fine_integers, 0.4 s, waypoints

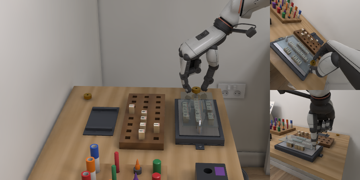R 276 -471 80, 1 -1 -100, 99 -11 1, 17, tips 21 40 176, 23 93 178, 9 63 90, -15 61 80, -31 59 73. Base. Camera 781 586 642, -25 -86 -44, -96 28 -2
27603,-47064,7997,23261,20902,66,1689,2119,3988,17639,2264,9274,17821,914,6341,9043,-1464,6058,8015,-3122,5902,7279,0,0,0

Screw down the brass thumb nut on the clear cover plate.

27550,-46902,7791,23266,20911,-56,1640,2137,3964,17638,2189,9250,17818,923,6345,10320,-1331,5780,9114,-2944,5463,8168,10,-6,1
